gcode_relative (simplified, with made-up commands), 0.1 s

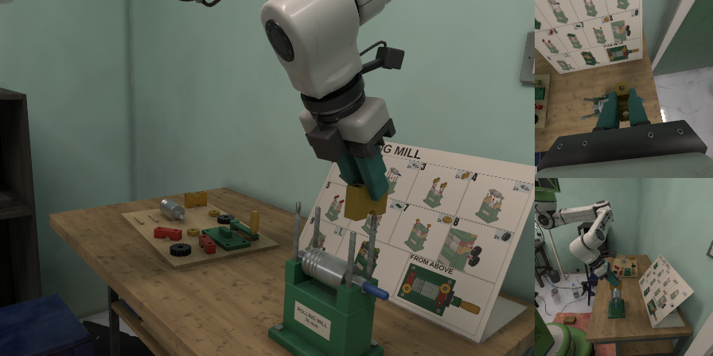R 113 -530 262, 19 -54 -82, -94 -34 0, 20. Base. Camera -355 -210 393, 91 -35 -23, -35 -93 4

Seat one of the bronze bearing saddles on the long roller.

G91 G1 X0.0 Y0.7 Z-4.9 A0.0 B0.0 C0.0 S0.0
